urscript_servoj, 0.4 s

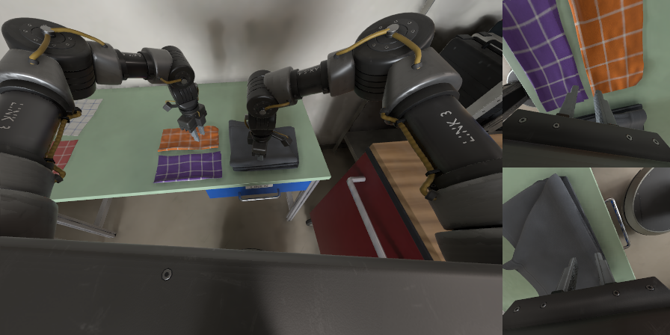R joints 98 -3 -117 88 -65 0 99, 526 -14 908, 14 -3 -99, -98 12 -14, 32. L joints 97 21 -122 75 -63 14 35, 609 244 903, -1 0 -100, 94 -35 -1, 30. Torso joints 770. Base. Head 3 58. Camera 120 3 1451, 53 3 -85, 5 -100 0
servoj([1.7059, -0.0548, -2.0456, 1.5445, -1.1277, 0.0058, 1.7246]) # right
rq_move(181) # right
servoj([1.6879, 0.3708, -2.1235, 1.3058, -1.1037, 0.2395, 0.6032]) # left
rq_move(186) # left
set_torso([0.770])
set_base([0.000, 0.000, 0.0000])
set_head([0.0512, 1.0120])

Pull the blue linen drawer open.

servoj([1.6981, -0.0343, -2.0370, 1.8489, -1.1627, -0.2124, 1.9203]) # right
servoj([1.7173, 0.4603, -2.1105, 1.5199, -1.1052, 0.1594, 0.5929]) # left
rq_move(174) # left
set_base([0.000, 0.000, 0.0003])
set_head([0.0485, 1.0116])
